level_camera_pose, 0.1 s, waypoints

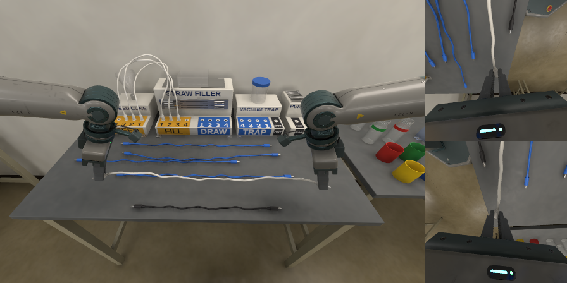R 333 444 288, 38 92 -11, 30 0 95, 12. L -355 444 319, -39 92 -7, 19 0 -98, 12. Base. Camera 570, 0 69 73, 100 0 0
R583611322538592489530500595012 L411611330461592493519500402012 B500500500

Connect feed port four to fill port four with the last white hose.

R576607323525596488545499589000 L408607331473596491534501406000 B500501499
